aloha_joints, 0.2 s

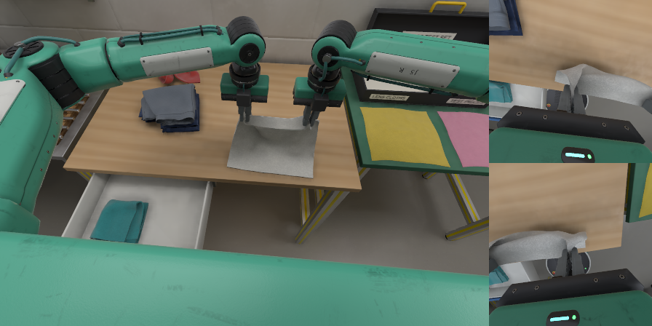R joints 90 35 -95 102 -91 85 -113, 573 -130 977, -1 0 -100, 1 -100 0, 7. L joints 83 24 -86 97 83 -92 73, 575 44 975, 0 0 -100, 0 -100 0, 4. Torso joints 663. Base. Head 5 57. Camera 126 5 1440, 54 5 -84, 9 -100 0
[1.445, 0.412, -1.502, 1.689, 1.454, -1.600, 1.270, 0.04, 1.564, 0.611, -1.652, 1.788, -1.593, 1.486, -1.970, 0.06, 0.663, 0.000, 0.000, 0.000, 0.086, 0.996]

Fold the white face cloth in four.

[1.449, 0.389, -1.528, 1.602, 1.450, -1.566, 1.211, 0.00, 1.548, 0.581, -1.658, 1.702, -1.605, 1.469, -2.023, 0.07, 0.661, 0.000, 0.000, 0.000, 0.086, 0.995]
